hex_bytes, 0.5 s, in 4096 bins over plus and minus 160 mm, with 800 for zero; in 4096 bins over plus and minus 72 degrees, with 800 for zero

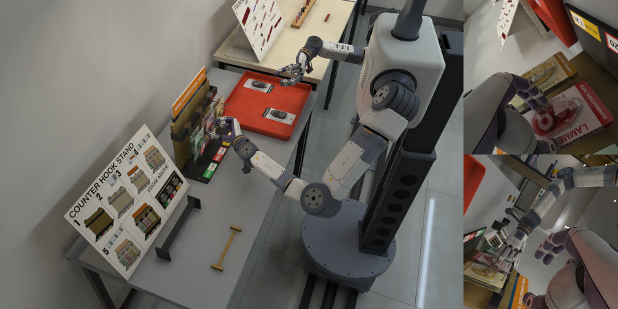R 193 965 1361, -94 17 -30, 31 0 -95, 50, tips 15 14 124, 24 79 125, 6 79 125, -10 40 66, -21 39 60. L -72 1039 1141, -91 7 41, -42 -3 -91, 50, tips 15 -14 124, 24 -80 126, 6 -80 125, -10 -41 63, -22 -39 58. Base. Camera 1182, 0 72 69, 100 0 0

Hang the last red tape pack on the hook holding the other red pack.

8008008008008008007AC80080080080080080080080080080080080080080080081C80464880080080072080181D800800800800800800800802801821800800800800800800
